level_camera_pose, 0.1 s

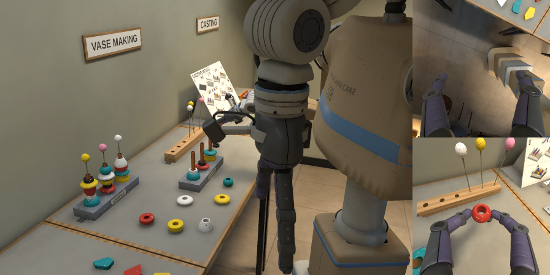R 48 511 1412, -55 57 61, 74 0 67, 33, tips 0 -25 146, 0 25 147. L 82 269 380, 0 100 0, -3 0 100, 126, tips 0 75 146, 0 -74 147. Base. Camera 640, 0 38 93, 100 1 0
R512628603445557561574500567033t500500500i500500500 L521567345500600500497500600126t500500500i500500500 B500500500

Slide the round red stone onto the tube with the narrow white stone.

R508623590437558552563500577018t500508498i500489497
